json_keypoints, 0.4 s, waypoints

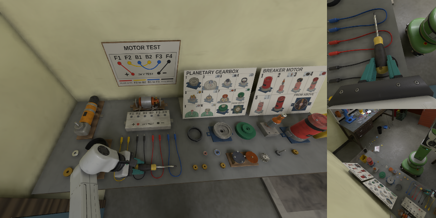R 654 285 34, -3 -54 -84, -100 5 0, 32. Base. Head -6 52. Camera 517 188 651, 61 -6 -79, -10 -99 0
{"arm": {"points": [657.4, 349.9, 134.7, 680.4, 283.7, 33.8, 628.1, 286.2, 33.8]}, "base": [0.0, 0.0, 0.000], "head": [-0.104, 0.908]}

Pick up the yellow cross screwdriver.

{"arm": {"points": [657.1, 313.7, 238.6, 664.4, 270.5, 126.5, 644.3, 272.0, 126.4]}, "base": [-0.1, 0.0, 0.000]}
